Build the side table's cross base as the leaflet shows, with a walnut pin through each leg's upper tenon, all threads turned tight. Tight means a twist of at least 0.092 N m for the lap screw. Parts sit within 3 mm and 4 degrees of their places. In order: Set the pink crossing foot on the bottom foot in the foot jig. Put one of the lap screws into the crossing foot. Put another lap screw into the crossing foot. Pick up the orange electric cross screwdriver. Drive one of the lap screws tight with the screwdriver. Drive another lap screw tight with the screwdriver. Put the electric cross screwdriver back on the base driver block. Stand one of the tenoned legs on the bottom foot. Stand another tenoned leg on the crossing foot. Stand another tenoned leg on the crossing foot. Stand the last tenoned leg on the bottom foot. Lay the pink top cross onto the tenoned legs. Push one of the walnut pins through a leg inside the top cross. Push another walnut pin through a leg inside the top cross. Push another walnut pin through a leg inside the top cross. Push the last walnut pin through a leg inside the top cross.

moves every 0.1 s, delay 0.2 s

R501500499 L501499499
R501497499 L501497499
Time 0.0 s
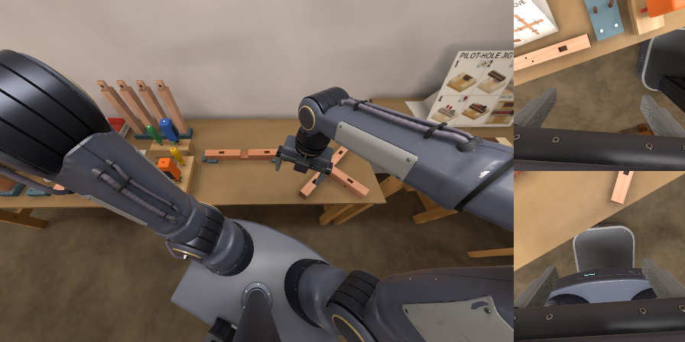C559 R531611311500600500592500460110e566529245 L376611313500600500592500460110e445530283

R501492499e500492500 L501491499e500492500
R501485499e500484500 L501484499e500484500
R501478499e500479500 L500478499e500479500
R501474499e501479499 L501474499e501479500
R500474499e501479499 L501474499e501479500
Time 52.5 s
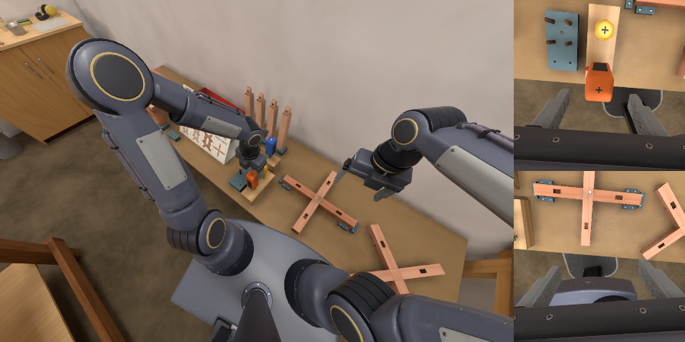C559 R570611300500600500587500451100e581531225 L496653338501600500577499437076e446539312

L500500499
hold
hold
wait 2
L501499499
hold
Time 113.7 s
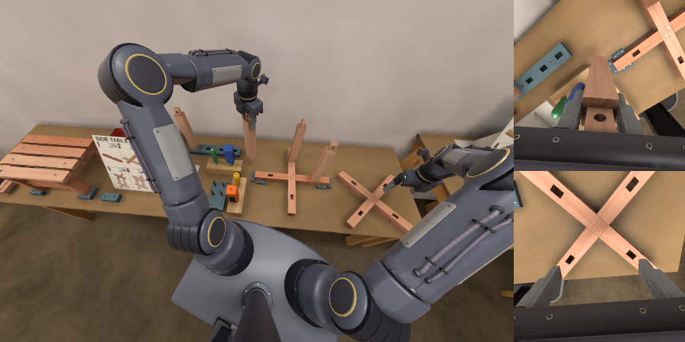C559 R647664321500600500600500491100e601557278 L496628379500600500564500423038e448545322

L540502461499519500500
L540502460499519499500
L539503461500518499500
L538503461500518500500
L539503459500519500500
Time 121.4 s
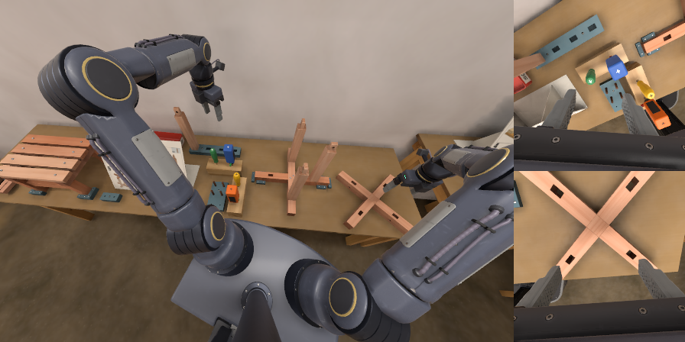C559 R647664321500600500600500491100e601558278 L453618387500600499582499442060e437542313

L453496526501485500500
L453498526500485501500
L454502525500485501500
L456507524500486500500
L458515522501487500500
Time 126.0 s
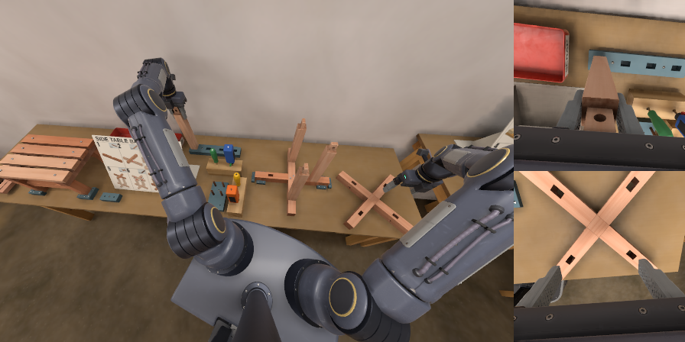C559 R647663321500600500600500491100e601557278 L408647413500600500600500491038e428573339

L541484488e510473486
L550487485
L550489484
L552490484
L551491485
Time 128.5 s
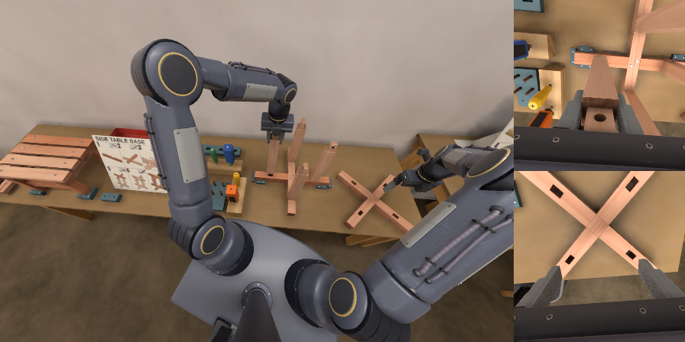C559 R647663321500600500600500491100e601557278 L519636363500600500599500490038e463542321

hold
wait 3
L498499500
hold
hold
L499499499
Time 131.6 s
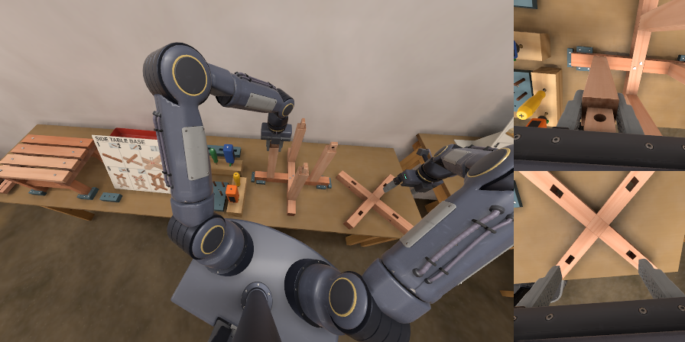C559 R647663321500600500600500491100e601557278 L519647363500600500600500490038e465545324

hold
hold
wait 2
R499513503 L500490499
R500529508 L500478499
R500541511 L499467500
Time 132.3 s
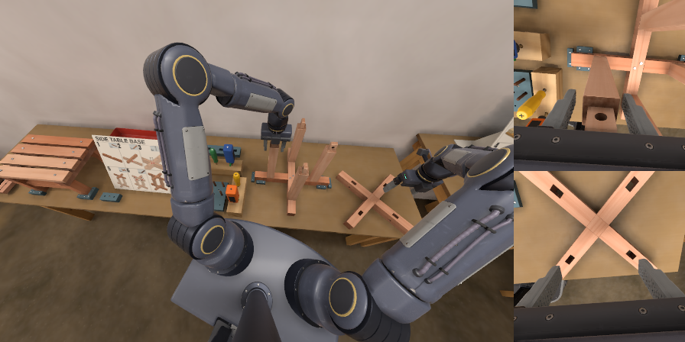C559 R647664321500600500600500491100e601557278 L519646363500600500600500490060e465545324

R500547512501500500500 L497459499
R500550512 L493454496
R499549511 L487454493
R499536506 L479464490
R499520502 L472479487
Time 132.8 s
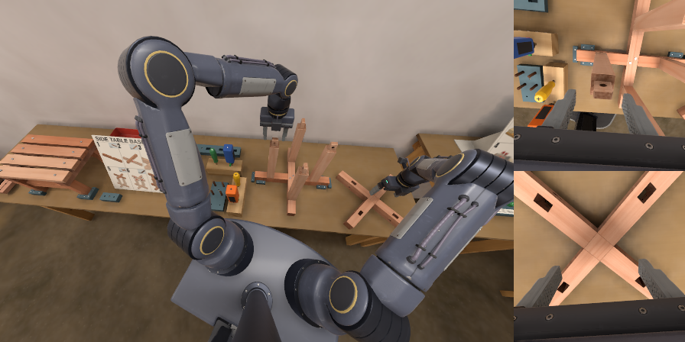C559 R647688328500600500600500491100e606573287 L517626362500600501600500490060e460540317

R499508500 L463496484
L457509483
L454519482
L454525484
L453525488
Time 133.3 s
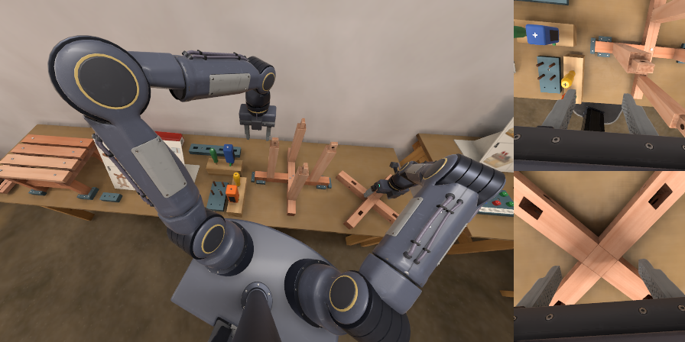C559 R647697329500600500600500491100e608581291 L497623354500600501599500490060e446534301

L453522492
L452520492
L451520491
L453521488
L454523486
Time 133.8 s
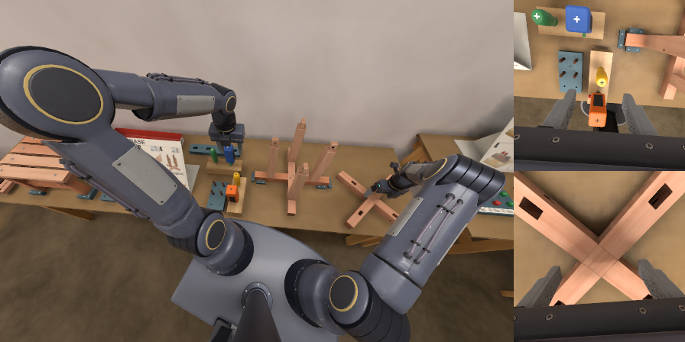C559 R647697329500600500600500491100e608581291 L474634349500600500599500490060e440533293

L452522486
L454519489
L460515493
L470509497
L484504498
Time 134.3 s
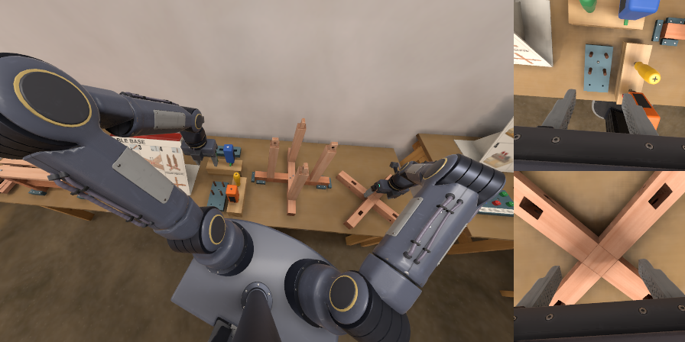C559 R647697329500600500600500491100e608581291 L449646343501600500600499490060e437533288

hold
hold
L500499500
R500501499
R500510499500501500500e500509505
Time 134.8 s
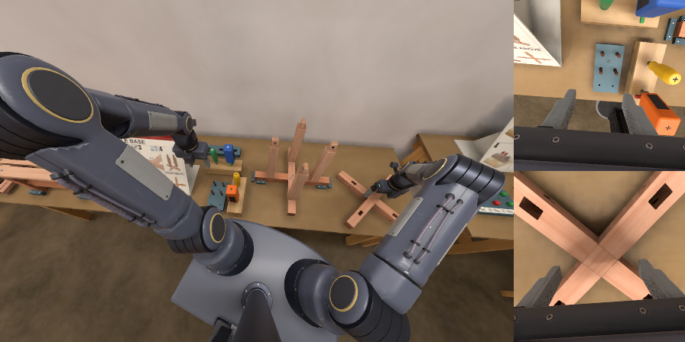C559 R647697329500600500600500491100e608581291 L443648343500600500600500490060e437533288

R500520498e502517507
R500523498e503519506
R500520499
R500519500
R500517500
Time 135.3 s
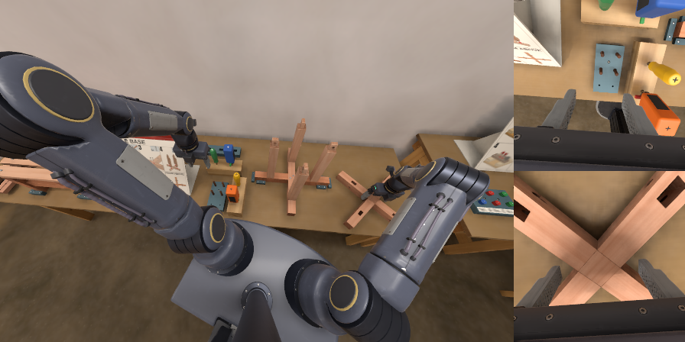C559 R648705328500600500600500490100e609587293 L443648343500600500600500490060e437533289

R499510499
R499503499
hold
R500499499500500500460
R500499499500500500460
R500499499500500500460
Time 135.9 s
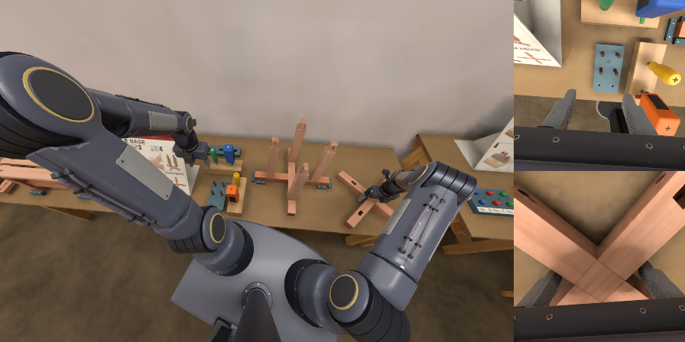C559 R647711329500600500600500490100e610593294 L443648343500600500600500490060e437533288

R500499500500500500460
R500499500500500500460
R500499499500500500490
R500499499500500500490
R500499499500500500490
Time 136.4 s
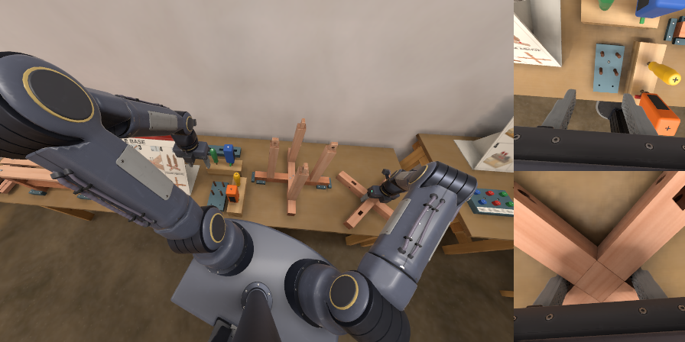C559 R648711329500600500600500490074e610593294 L443648343500600500600500490060e437533288

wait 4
R500489499
R499478500
R494464503501502500500
R487455505500504500500
R480449508500506500500
R475450510500508500500 L499500499
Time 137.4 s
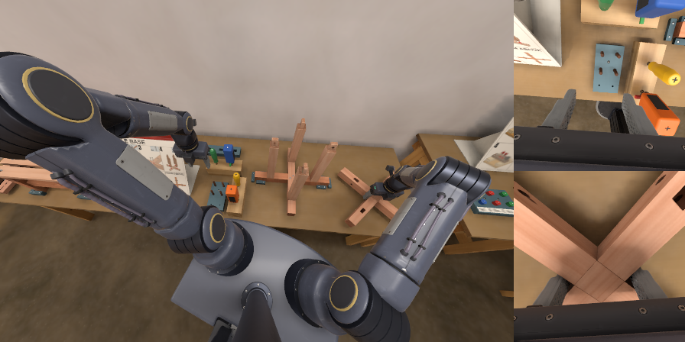C559 R646701329500600500599500488074e608586292 L443648343500600500600500490060e437533288

R472451511500509500500
R471451512500509500500
R471451513500509500500
R472452512500509500500
R472453512500508501500e472476494
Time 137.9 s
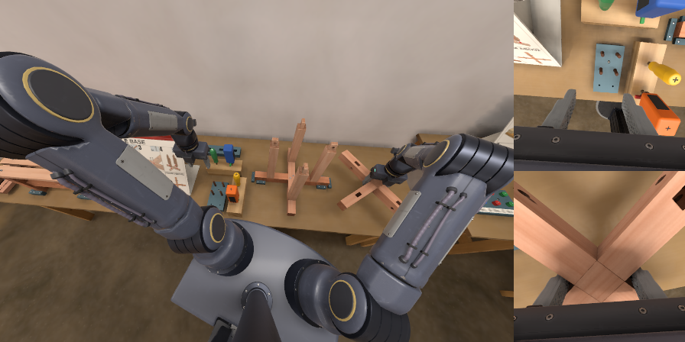C559 R631673336500600500596500470074e592562290 L443648343500600500600500490060e437533288

R472452511500508501500
R473452511500508500500
R474451511500508500500
R474450511500507500500
R474450510500507500500
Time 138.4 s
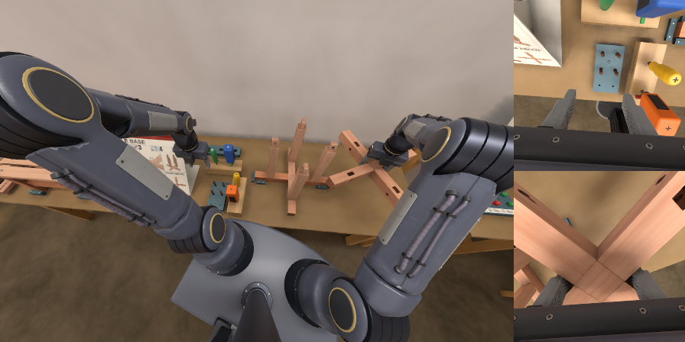C559 R617650342500600500590500457074e581552286 L443648343500600500600500490060e437533288

R472453509500507500500
R468454510501507500500
R461462511501507500500
R456471511500507500500
R451480511500508500500
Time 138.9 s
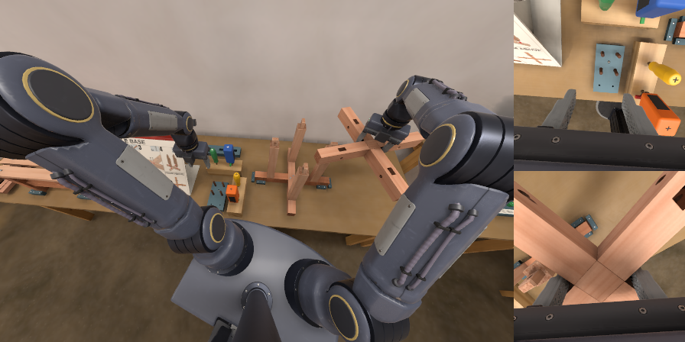C559 R601625348500600500583500444074e570544280 L443648343500600500600500490060e437533288

R448487511500508500500
R446492511500508501500e471501504
R447496510500507501500
R447499510500507500500
R447501510501508500500
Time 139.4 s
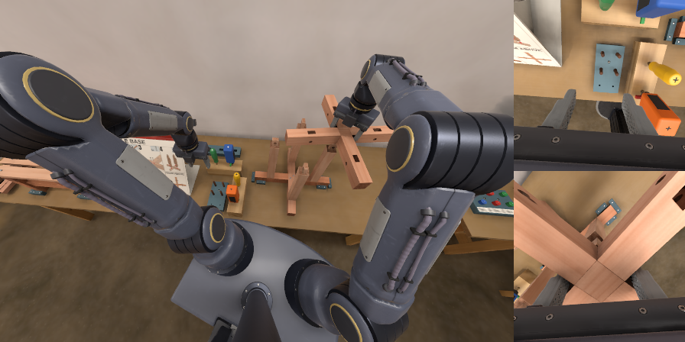C559 R574618355500600500573500431074e557542280 L443648343500600500600500490060e437533288

R451504509501507500500
R461507506500505500500
R477509503500503501500
R493509501
R501505499
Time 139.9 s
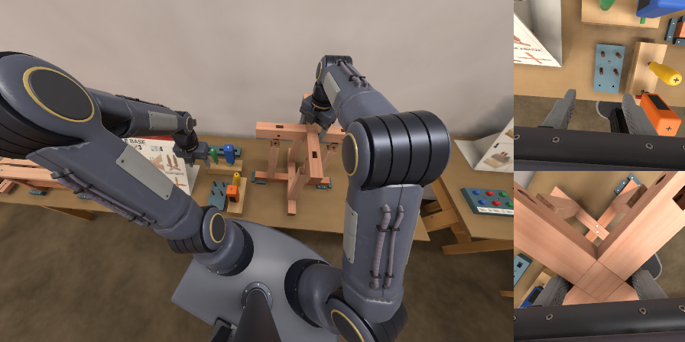C559 R549621360501600500563499423074e544545283 L444648343500600500600500490060e437533288

R501501498500500500500
hold
hold
hold
R501499498
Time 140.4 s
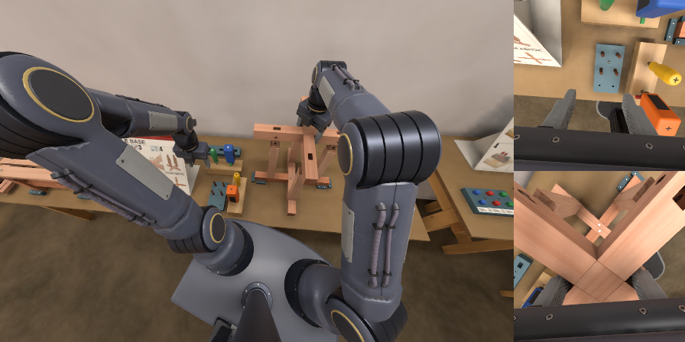C559 R548624360500600500563500422074e543546284 L444648343500600500600500490060e437533288

R501502498
R501503498
R501503498
R501503498
R501503498
R500503499
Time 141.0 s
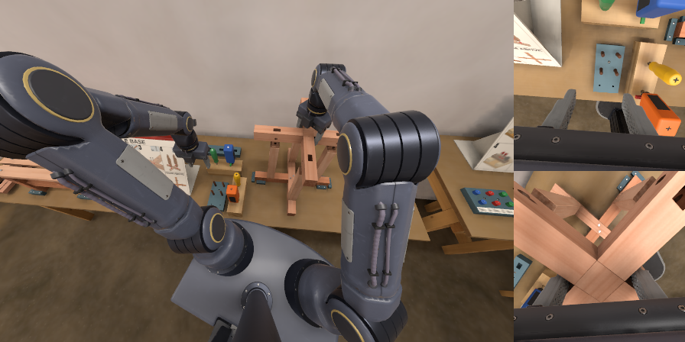C559 R548626360500600500563500422074e543547284 L444648343500600500600500490060e437533288

R500503499
R501502498
R501502498
R500503498
R500503498
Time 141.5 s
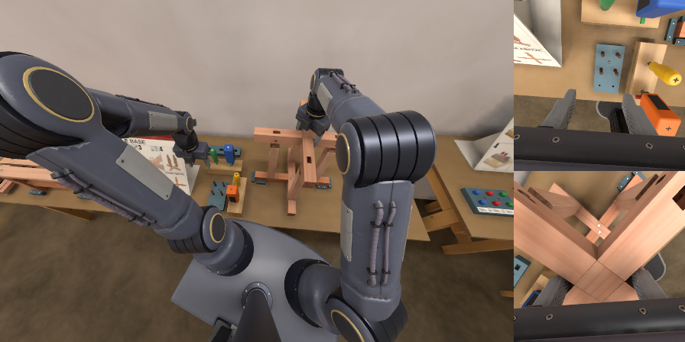C559 R548628360500600500563500422074e543547285 L444648343500600500600500490060e437533288

R501503499
R501503499
R501503498
R500502498
R500503498
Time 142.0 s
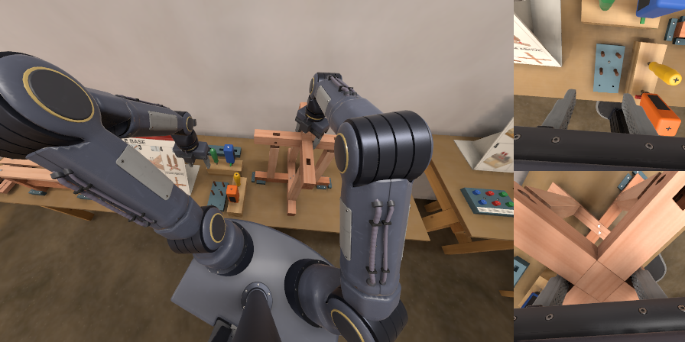C559 R548631360500600500563500422074e542548286 L444648343500600500600500490060e437533288

R501503499
R501503499
R501502498
R500501498
hold
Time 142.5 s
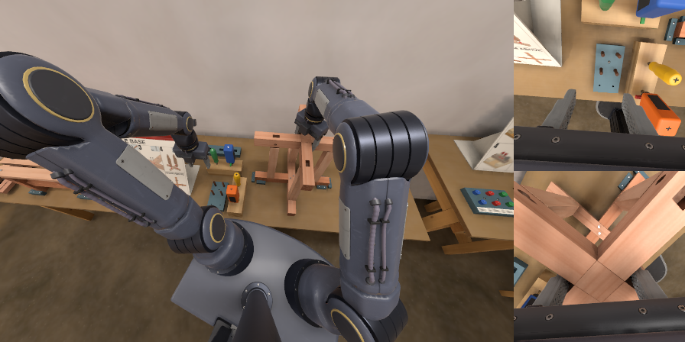C559 R548634360500600500563500422074e542548286 L444648343500600500600500490060e437533288

hold
hold
R501499499500500500524
hold
hold
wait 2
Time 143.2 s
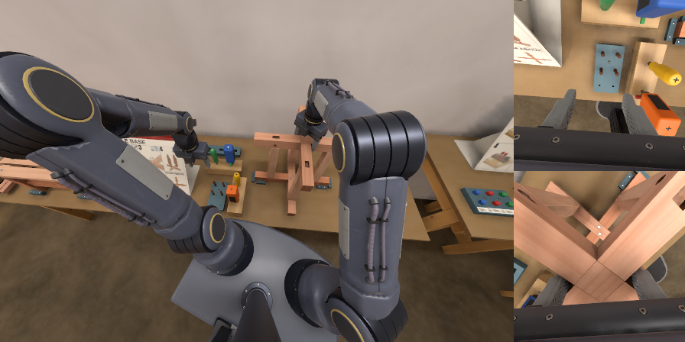C559 R548635360500600500563500422079e542549287 L444648343500600500600500490060e437533288

hold
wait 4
R501500498
hold
R501499498
hold
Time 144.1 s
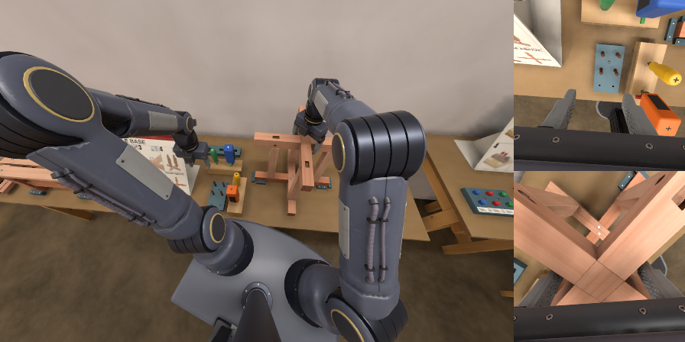C559 R549635360500600500563500422098e542549287 L444648343500600500600500490060e437533289

hold
R500489499
R501479499
R501472498
R504472496
R516476491500499500500
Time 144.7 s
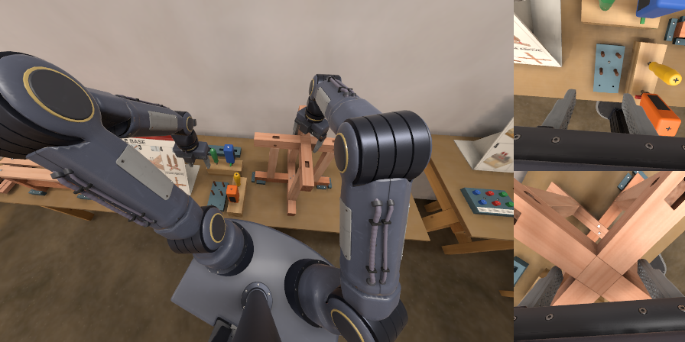C559 R549631360500600500563500422098e543547285 L444648343500600500600500490060e437533288

R530482486500498500500e512489488
R541488481500498500500e516488486
R547493477500497500500e521488485
R548497477500497500500
R550498476500497500500
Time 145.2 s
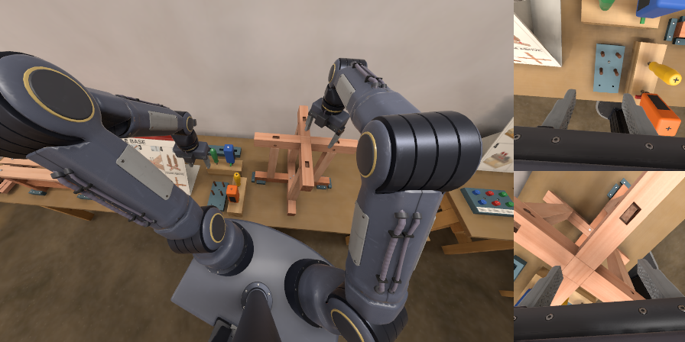C559 R560620355500600500565500424098e548542279 L444648343500600500600500490060e437533289

R550500476500497500500
R550502476500497500500
R549504476500497500500
R548506476500497499500
R549508475500497499500
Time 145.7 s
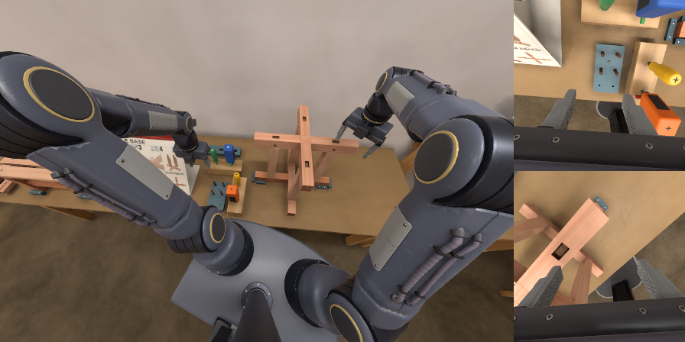C559 R586620343500600500569500428098e561537272 L443648343500600500600500490060e437533289

R548510475500497500500
R547512476500497500500e518503499
R547514475500497500500
R546515475500497500500
R546514475500497499500
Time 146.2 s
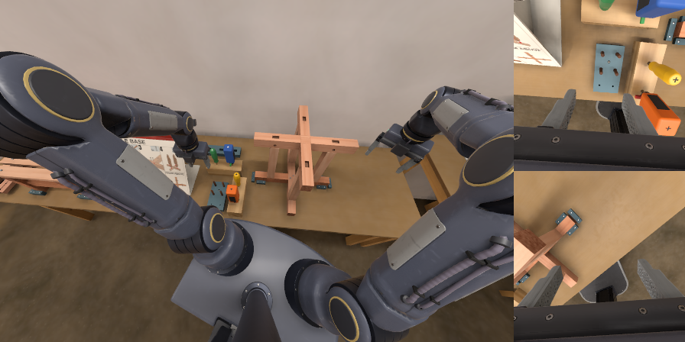C559 R615625329500600500574500432098e575538268 L443648343500600500600500490060e437533289

R546512475500497499500
R546511474500496500500
R545511474501496500500
R545512473501497499500
R545512472500497499500
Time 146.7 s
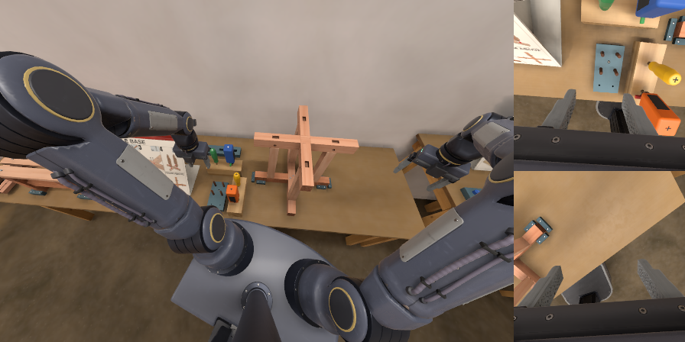C559 R637632317499600500577500437098e585541268 L443648343500600500600500490060e437533289

R542511473500497500500
R534509478500498500500
R525506483
R512503491
R503500496
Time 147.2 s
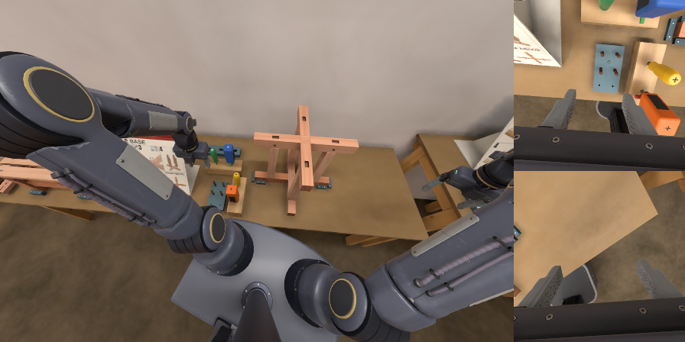C559 R660639303499600500581501441098e598548267 L443648343500600500600500490060e437533289

hold
hold
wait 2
R499499500
R498499500
hold
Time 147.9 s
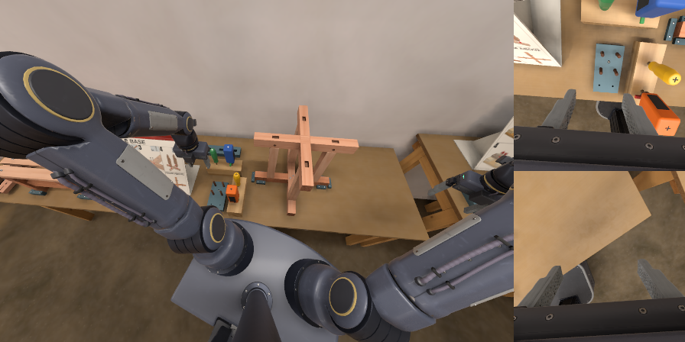C559 R663640301500600500581500441098e600549267 L443648343500600500600500490060e437533289

hold
hold
B497502498
B488507494
B476514488
B464521482
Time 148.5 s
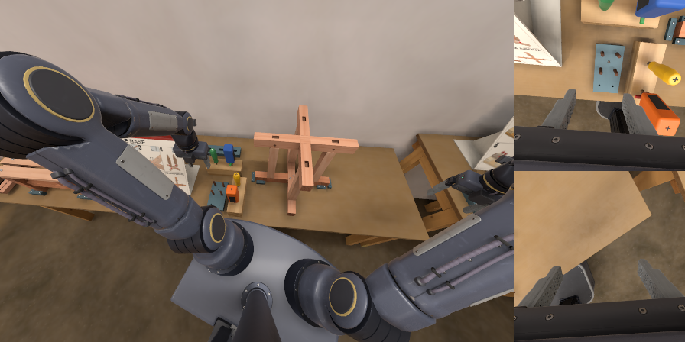C559 R662640301500600500581500441098e598548265 L443648343500600500600500490060e435533288

R497497498 B455527478
B452530476
B450531475
B453528476
B458525479
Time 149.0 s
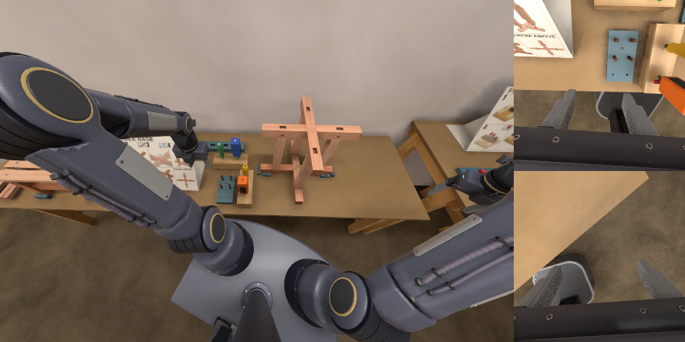C559 R662639301500600501581500441098e599548267 L443648343500600501600500490060e437533289

B469519484
B480512490
hold
hold
L502500501500499500464 B500500500
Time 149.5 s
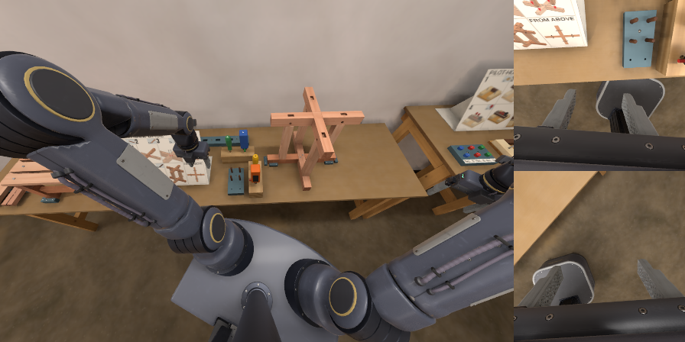C559 R663639301500600501581500441098e601549268 L444648344500600501599500490060e438533290

L503505504500495500500
L505510508500490500500
L509514512500485500500
L511515514500482500500
L510514513501481500500
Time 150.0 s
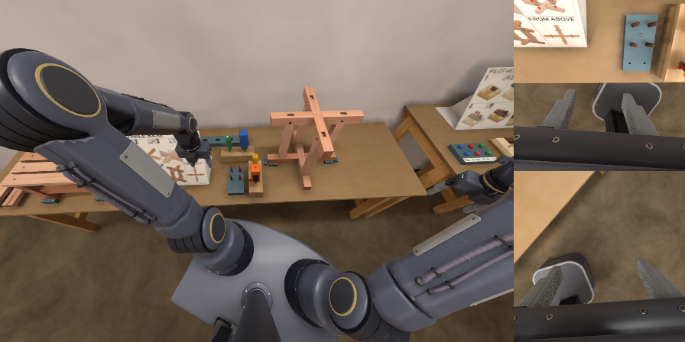C559 R663639301500600500581500441098e600549267 L445650346500600500600500498059e437534293

L509513511501481500500
L509513509500482500500
L509512509500482500500
L509512509501481500500
L510512509501481500500
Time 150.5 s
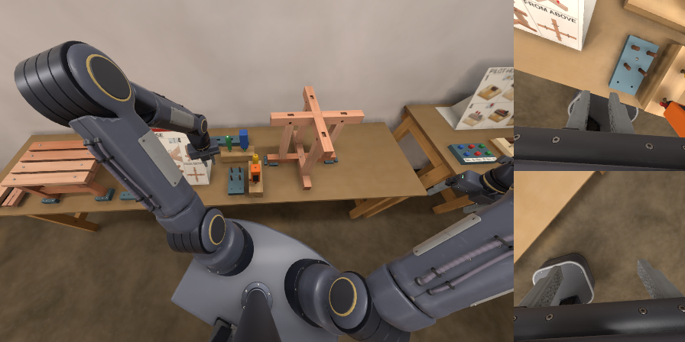C559 R663639301500600500581500441098e600549267 L451658352500600500595500532024e440537306

L510512509500481499500
L511514511500481499500
L511515513500482500500
L512516514501481500500
L513517514501481500500
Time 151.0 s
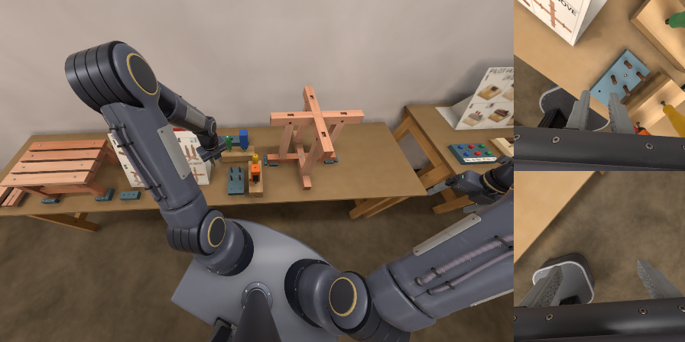C559 R663639301500600500581500441098e600549267 L456666358500600500577500564024e446541316

L512516513500482500500
L512514512500481500500
L511513510500481500500
L510512509501482500500
L509510507501482500500
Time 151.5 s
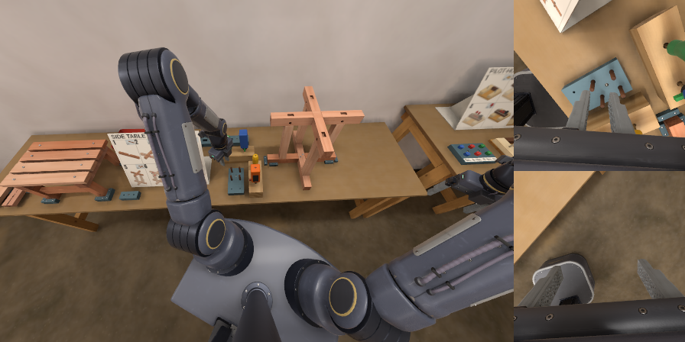C559 R663639301500600500581500441098e600548267 L463675366500600500550500587024e455548327

L509509506500481500500
L508508505500481500500
L508507503500481500500
L508507502501481499500
L507506502501481500500
